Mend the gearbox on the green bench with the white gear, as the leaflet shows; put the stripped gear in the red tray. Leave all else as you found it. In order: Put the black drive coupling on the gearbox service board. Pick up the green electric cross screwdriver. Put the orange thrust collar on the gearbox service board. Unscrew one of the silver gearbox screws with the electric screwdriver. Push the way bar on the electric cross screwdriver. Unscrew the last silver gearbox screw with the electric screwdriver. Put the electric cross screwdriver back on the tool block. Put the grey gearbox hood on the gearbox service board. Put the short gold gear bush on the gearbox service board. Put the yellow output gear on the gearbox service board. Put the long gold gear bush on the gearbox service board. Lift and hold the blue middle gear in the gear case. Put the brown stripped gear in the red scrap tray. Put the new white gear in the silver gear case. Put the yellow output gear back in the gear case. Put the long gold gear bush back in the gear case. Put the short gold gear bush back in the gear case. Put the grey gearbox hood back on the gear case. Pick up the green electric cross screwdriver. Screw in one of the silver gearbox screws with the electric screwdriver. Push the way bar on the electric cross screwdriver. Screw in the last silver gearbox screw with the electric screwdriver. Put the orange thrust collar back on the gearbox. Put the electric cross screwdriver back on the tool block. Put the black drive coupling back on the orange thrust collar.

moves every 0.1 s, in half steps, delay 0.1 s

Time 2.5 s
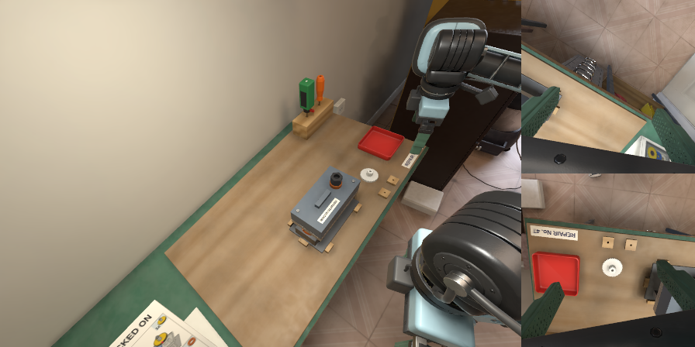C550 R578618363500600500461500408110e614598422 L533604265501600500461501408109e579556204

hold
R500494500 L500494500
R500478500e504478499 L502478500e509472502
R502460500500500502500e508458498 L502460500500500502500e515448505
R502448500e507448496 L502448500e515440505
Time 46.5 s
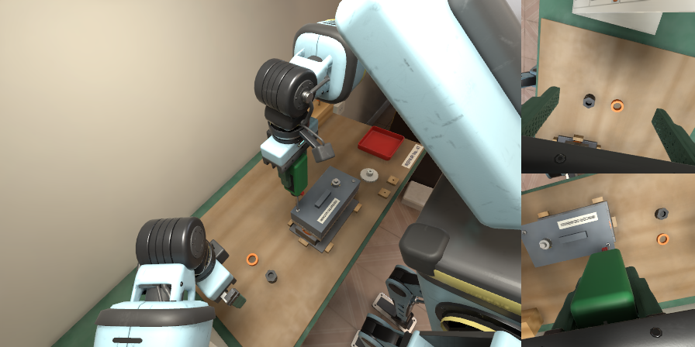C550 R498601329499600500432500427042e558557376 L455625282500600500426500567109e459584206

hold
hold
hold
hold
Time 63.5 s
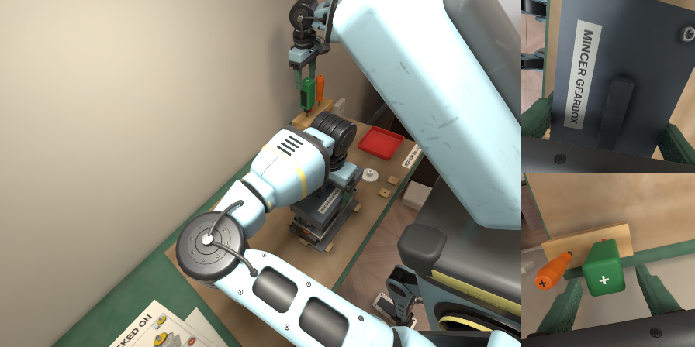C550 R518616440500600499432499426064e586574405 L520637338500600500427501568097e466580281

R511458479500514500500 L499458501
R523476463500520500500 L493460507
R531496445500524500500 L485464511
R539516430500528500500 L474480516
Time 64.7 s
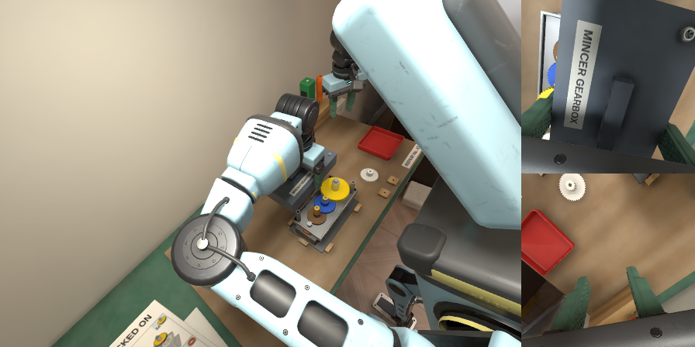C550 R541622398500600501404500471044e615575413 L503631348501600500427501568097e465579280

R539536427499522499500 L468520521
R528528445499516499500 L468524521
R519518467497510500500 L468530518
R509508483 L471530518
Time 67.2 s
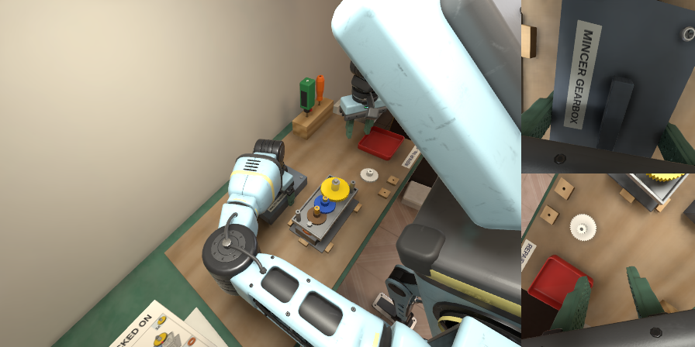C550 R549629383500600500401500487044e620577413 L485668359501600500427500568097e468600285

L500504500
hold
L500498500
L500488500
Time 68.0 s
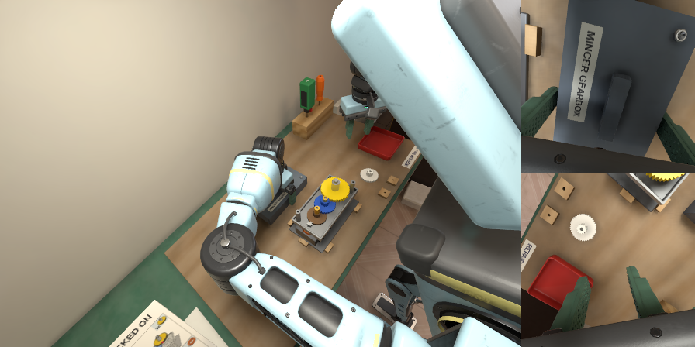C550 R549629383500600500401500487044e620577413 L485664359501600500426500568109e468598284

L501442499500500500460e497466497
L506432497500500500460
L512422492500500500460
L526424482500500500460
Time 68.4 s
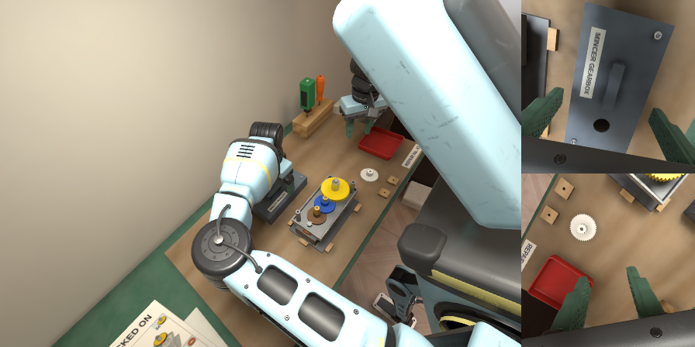C550 R549629383500600500401500487044e620577413 L485651359501600500426500568094e467590284

L542434472500500500460
L559452461500502500467e494468487
L570470453e494474487
L578490449497500500500e497488494
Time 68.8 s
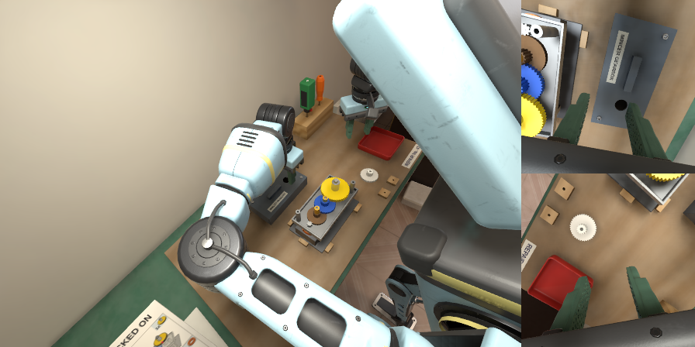C550 R549629383500600500401500487044e620577413 L494637353500600501427500568036e465582281

L582504448e500498500
L576512450e501500501
L567518455500500500500
L550516469
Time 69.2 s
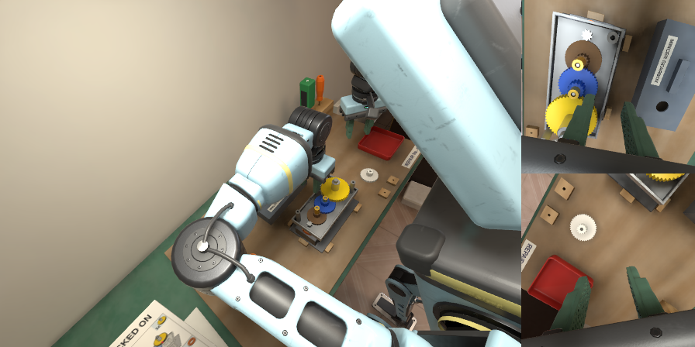C550 R549629383500600500401500487044e620577413 L511636342500600500427500568032e465581280

L532512479
L515506492
hold
L500500500
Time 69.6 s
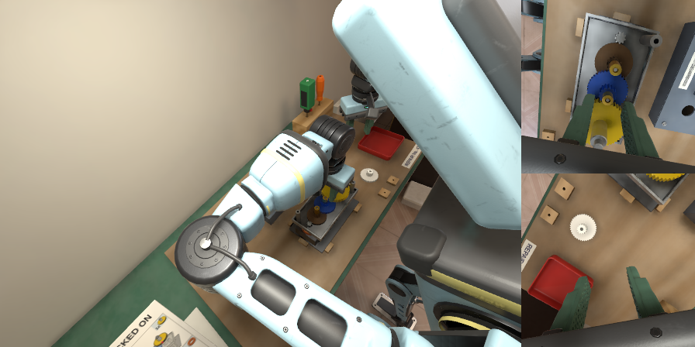C550 R549629383500600500401500487044e620577413 L519639337500600500427500568032e465582281

hold
L500502500
L500510500
L500520500
L500526500
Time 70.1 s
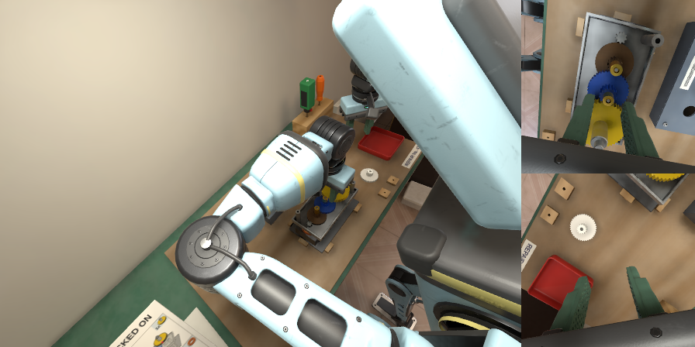C550 R549629383500600500401500487044e620577413 L519640337500600500427500568032e465582281

L500524500
L500516500
hold
hold
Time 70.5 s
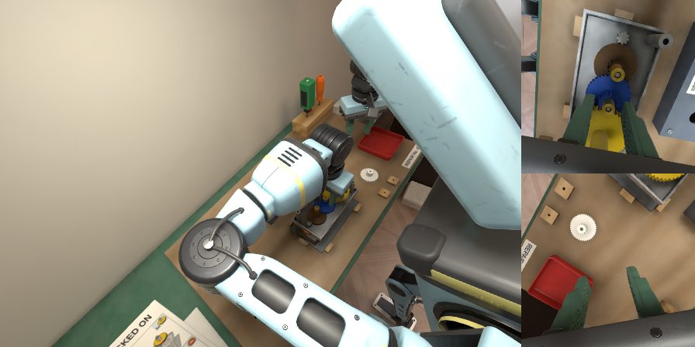C550 R549629383500600500401500487044e620577413 L519644337500600500427500568032e465585281

L500498500500500500468
hold
hold
hold
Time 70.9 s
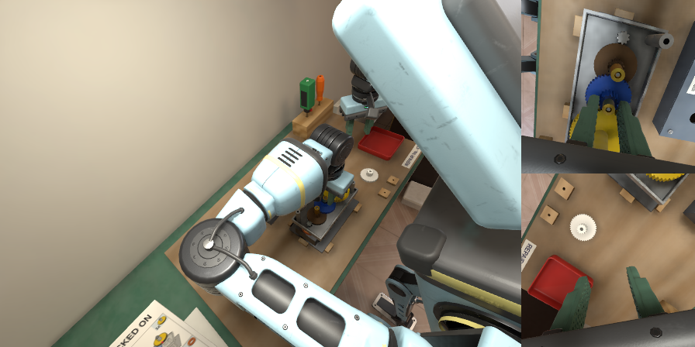C550 R549629383500600500401500487044e620577413 L519644337500600500427500568015e465585281

hold
L500490500
L500478500
L500466500
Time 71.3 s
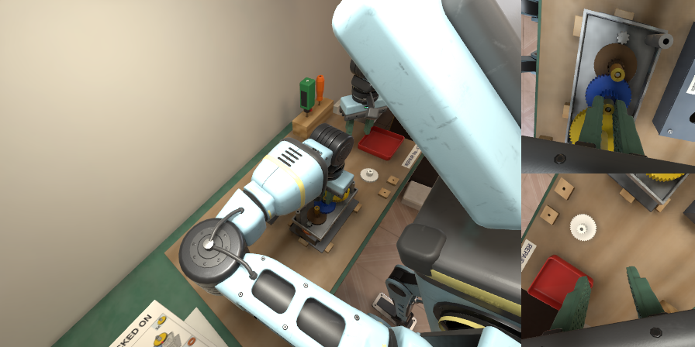C550 R549629383500600500401500487044e620577413 L519644337500600500427500568012e465585281

R499500499 L499462499
R493500490 L492464491
R486500478 L480472478e489482475
R474498456 L461490457e473488446
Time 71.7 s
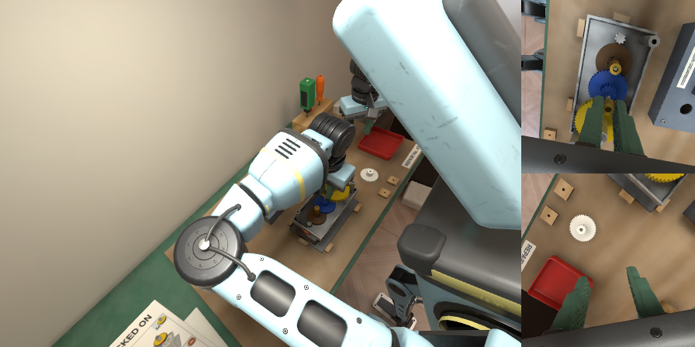C550 R549629382500600500401500487044e619577413 L518636336500600500427500568012e465581280

R462496437 L442504439
R453496427 L432514427
R450498421 L429524421
R449496419e411482473 L432540424
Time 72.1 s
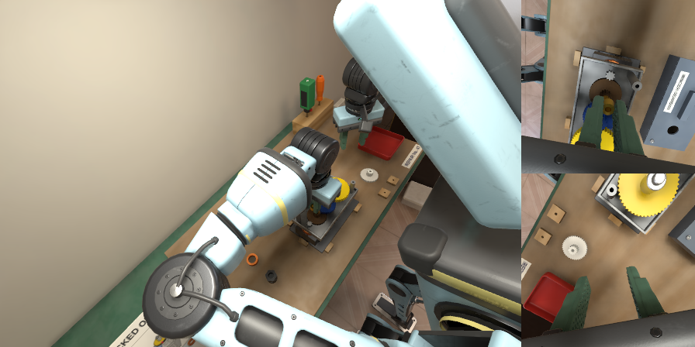C550 R541629370500600500401500487044e606575412 L507636324500600500427500568012e458581264

R449496419e415482469 L438558432
R454500425e421488466 L449578446e488538424
R462506437e435496470 L464592460e496540447
R475512460 L479592476
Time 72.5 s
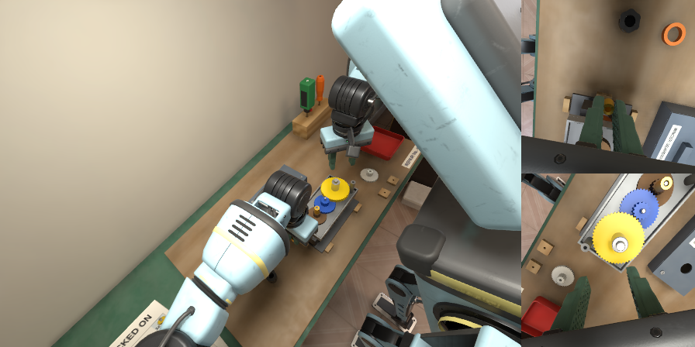C550 R530628353500600501401500487044e586571405 L494648309501600500427500568012e453588243

R490518482 L489584488
R497512494 L494562497
L497540500
L500526500
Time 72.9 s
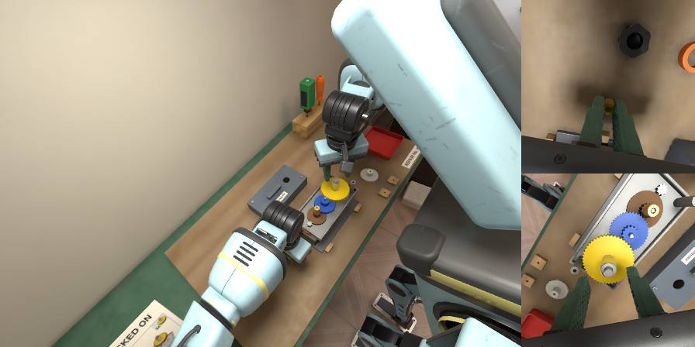C550 R526631347500600500401500487044e580572402 L490666306500600500427500568012e453597239

L501520499
L500512500
hold
hold
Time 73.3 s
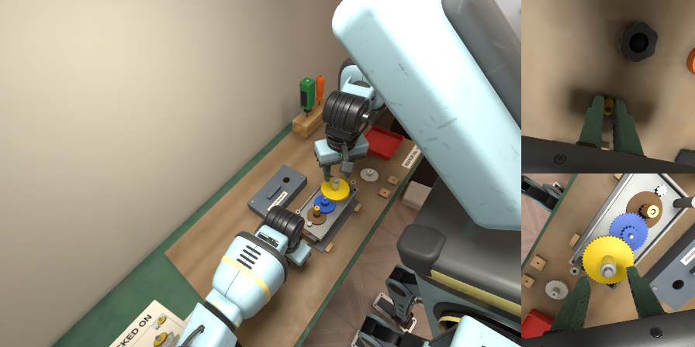C550 R526631347500600500401500487044e580572402 L490670306500600500427500568012e453599239

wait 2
R499516501
R499532501
R500544500
R499546501
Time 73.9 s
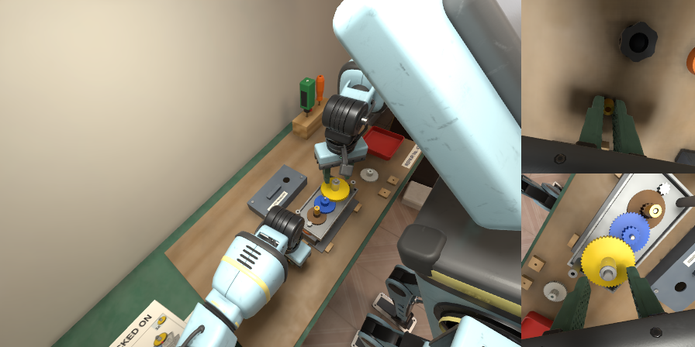C550 R526635347500600500401500487044e580574402 L490670306500600500427500568012e453599239

R499542501
R500530500
R500518500
hold
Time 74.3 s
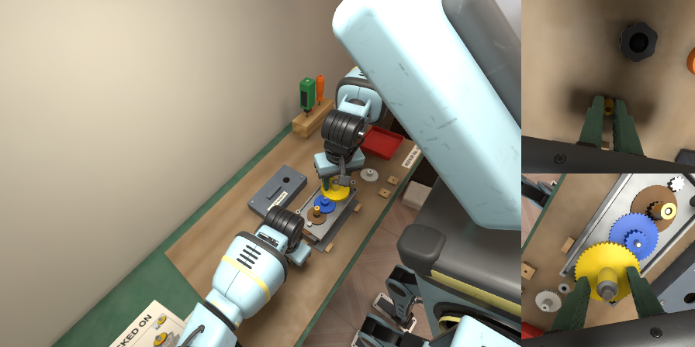C550 R526643347500600500401500487044e579579403 L490670306500600500427500568012e453599239

hold
R499498501500500500460 L500506500500498500520
R499500501500500500460
R500500500500500500464 L500502500500500500500
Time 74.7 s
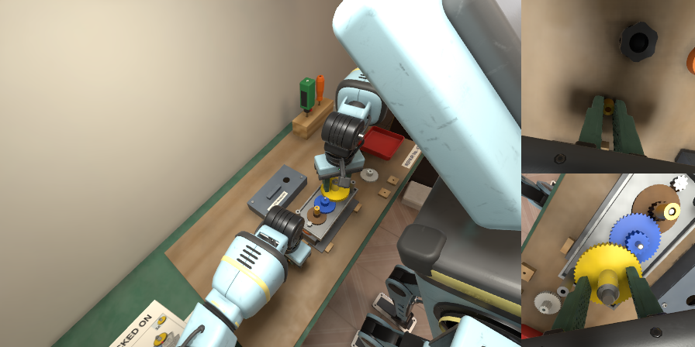C550 R526644347500600500401500487036e579580403 L490670306500600500426500568018e453600239

hold
R500496500 L500496500
R500482500 L500480500
R499464501e504476499 L500458500
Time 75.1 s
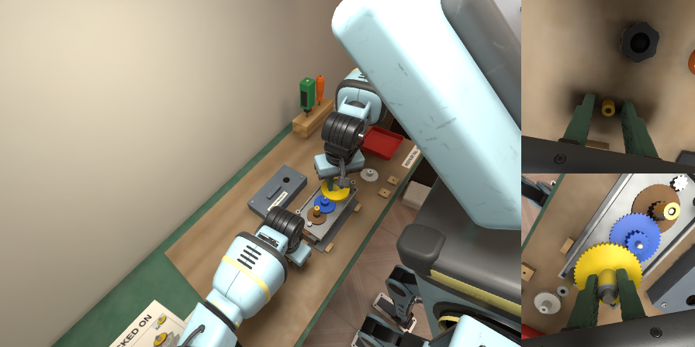C550 R526644347500600500401500487022e579580403 L490670306500600500427500568032e453600239

R500450500e504466496 L501436501
R501442501 L506420503
R501446510 L511412512e499452514
R503460524 L517412519e501450528
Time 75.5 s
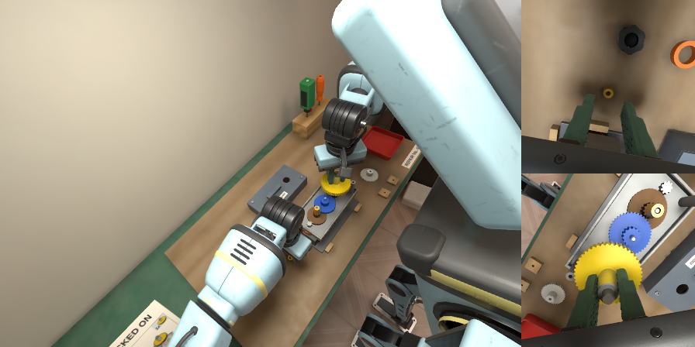C550 R526634348500600500401500487022e580574402 L491657306500600500426500568032e453593239

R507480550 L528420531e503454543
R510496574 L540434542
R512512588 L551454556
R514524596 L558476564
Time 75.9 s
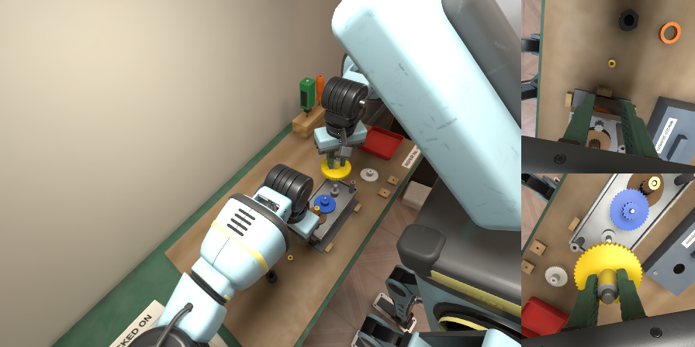C550 R528629358500600500401500487022e588572406 L496640312500600500426500568032e454583248

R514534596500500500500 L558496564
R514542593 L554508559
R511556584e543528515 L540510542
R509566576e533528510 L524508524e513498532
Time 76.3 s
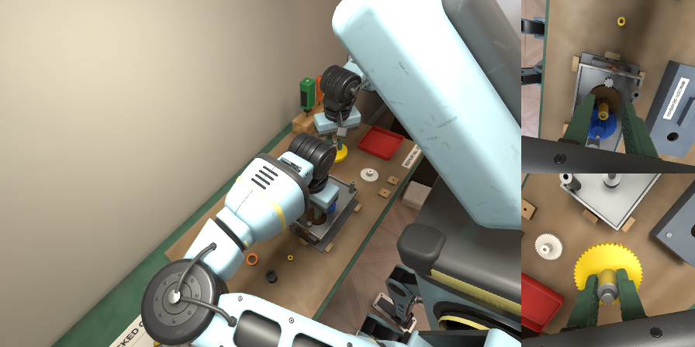C550 R531636378500600499401500487022e600579411 L509638326500600500426500568032e459582267

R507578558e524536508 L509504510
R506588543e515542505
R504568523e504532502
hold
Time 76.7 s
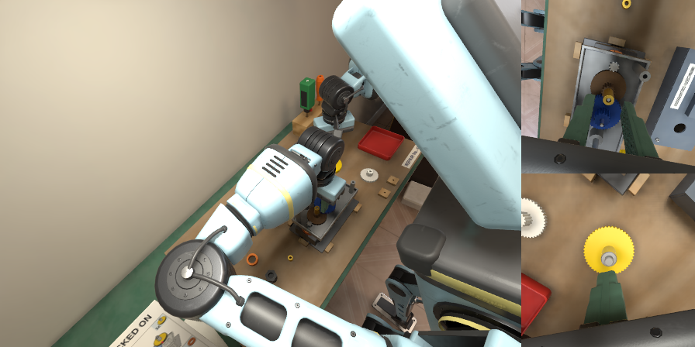C550 R533653392500600500401500487000e606587413 L512639329500600500426500568032e461582272

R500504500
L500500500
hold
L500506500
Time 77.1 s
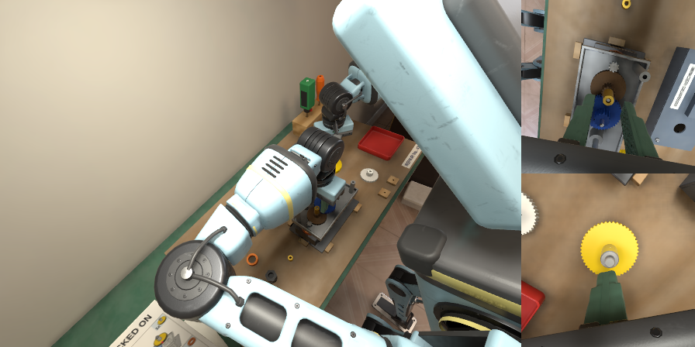C550 R533656393500600500401500487000e606588413 L512639329500600500426500568032e461582271

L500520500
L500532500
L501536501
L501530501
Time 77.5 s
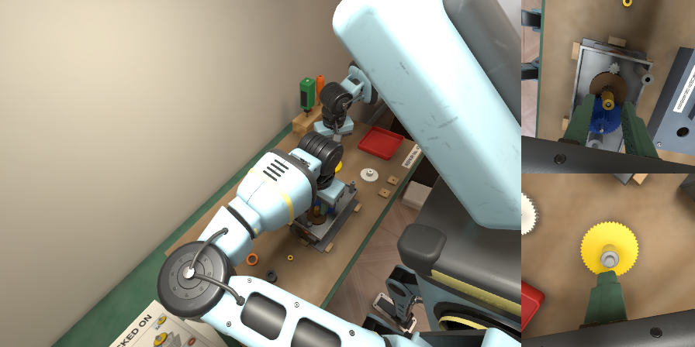C550 R533656393500600500401500487000e606588413 L512643329500600500426500568032e460584272

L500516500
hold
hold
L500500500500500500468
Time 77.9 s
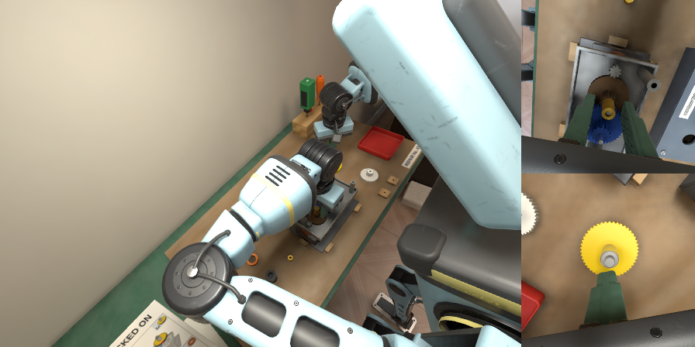C550 R533656393500600500401500487000e606588413 L512647329500600500426500568032e460587272

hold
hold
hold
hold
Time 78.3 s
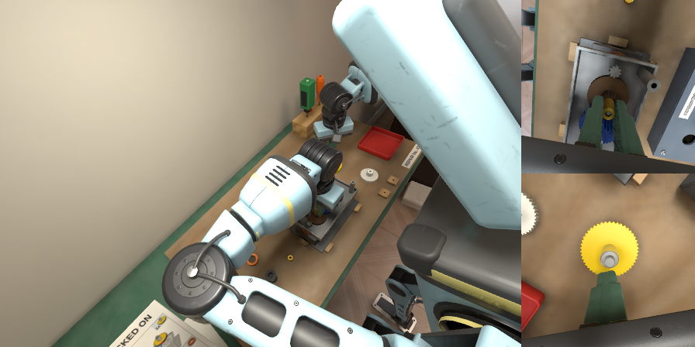C550 R533656393500600500401500487000e606588413 L512647330500600500426500568012e460587272

hold
R500492500 L500494500
R500472500 L500480500
R503454497500500500538 L500466500
R512448489 L500454500
R524448479 L496450498
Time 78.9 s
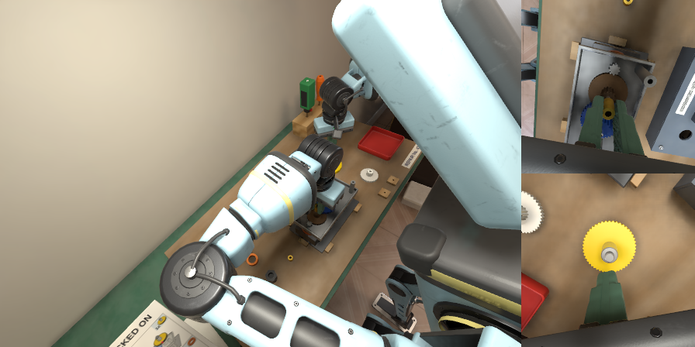C550 R533651393500600500401500487000e607586413 L512643330500600500426500568012e460585272

R540448464 L488458495
R550452454 L469476490e490480471
R552460453 L444494480e483496454
R546470458e527480500 L424510472e476510435
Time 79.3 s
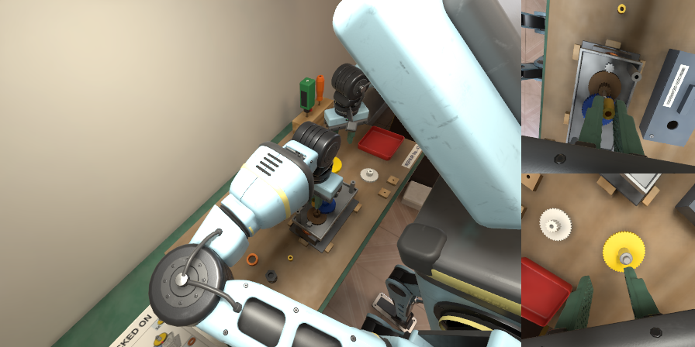C550 R541640386500600500401500487038e613581414 L509634329500600500426500568012e460580269

R533480471 L412524469e477520429
R516486482 L408534470e481520428
R507498493 L415554472
L429568478
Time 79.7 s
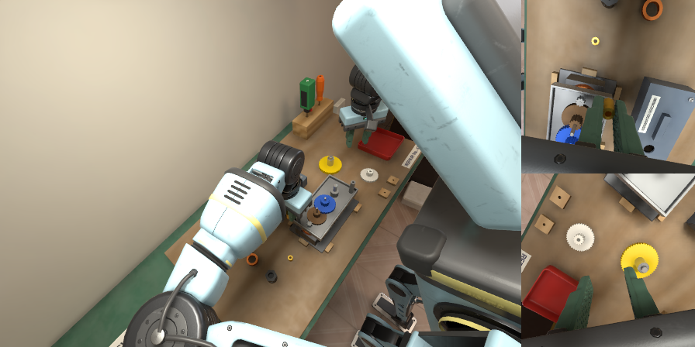C550 R548635379500600500401500487038e617578414 L491639322500600500426500568012e455583254

L449588482
L465592488
L481586493
L490570498e501528499
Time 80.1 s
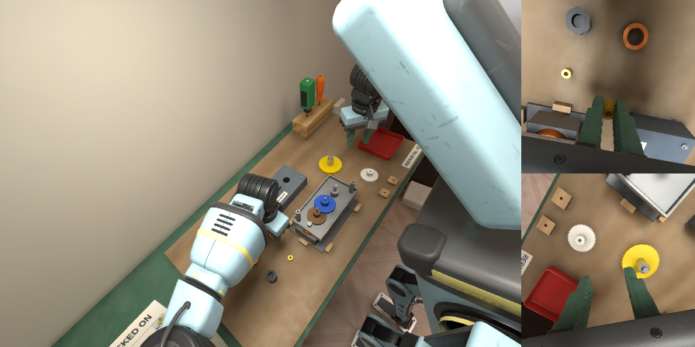C550 R548635379500600500401500487038e617578414 L479657318500600500426500568012e453593245

L496548498
L500528500
L500522500
L500516500
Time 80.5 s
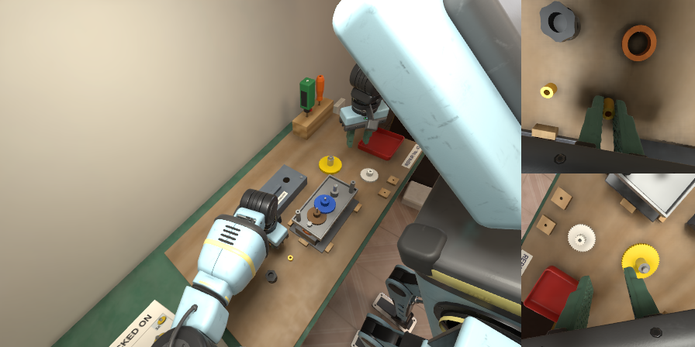C550 R548635379500600500401500487038e617578414 L477668318500600500427500568012e454598245

L500508500
hold
hold
L500504500500500500519
hold
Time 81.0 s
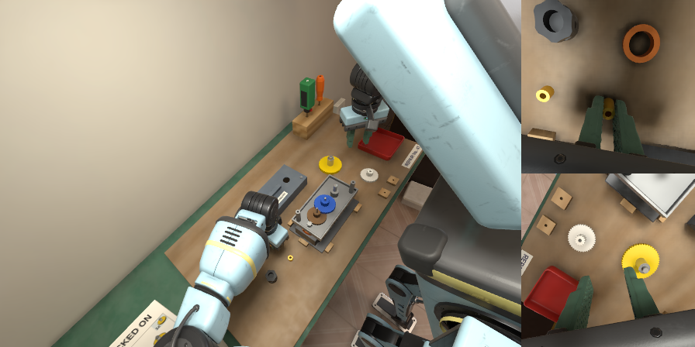C550 R548635379500600500401500487038e617578414 L477670318500600500427500568012e454599246

hold
hold
L500496500
L500488500
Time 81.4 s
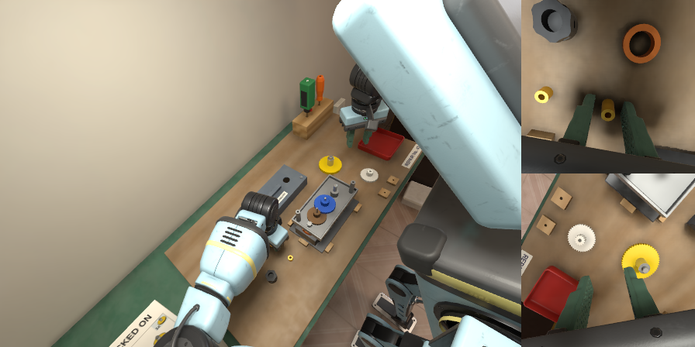C550 R548635379500600500401500487038e617578414 L477670318500600500427500568031e454599246

L500478500
L500466500
L503448500500500500510
L507424502
